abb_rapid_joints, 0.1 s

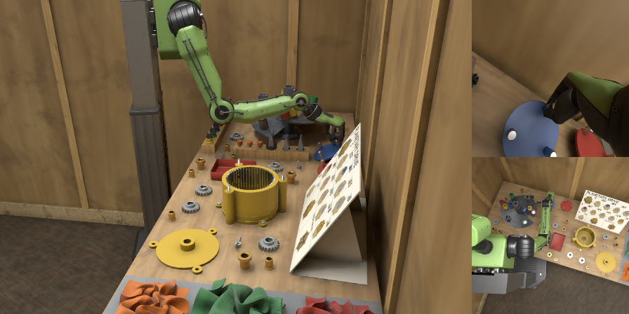R joints 15 12 86 -52 15, 616 -272 72, 23 -6 -97, 95 -21 24, 1, tips 15 35 124, 16 57 125, 7 45 63, -10 43 55. Torso joints 759. Base. Camera 126 -1816 782, 6 90 -44, 100 -8 -2
MoveAbsJ [15.1,12.3,86.2,-52.0,14.8], vmax, fine, tool0;
g_MoveTo 1.1;
Set_thumb [15.4,35.0,123.7];
Set_index [15.9,57.2,125.3];
Set_middle [6.5,44.9,62.8];
Set_ring [-9.8,43.3,55.4];
Set_torso [759.4];
Set_base [0.0,0.0,0.0];

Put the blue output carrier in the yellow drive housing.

MoveAbsJ [12.5,12.6,89.4,-48.9,15.1], vmax, fine, tool0;
g_MoveTo 0.4;
Set_thumb [20.9,74.8,100.5];
Set_index [24.9,17.2,100.2];
Set_middle [6.5,44.9,62.7];
Set_ring [-9.8,43.4,55.4];
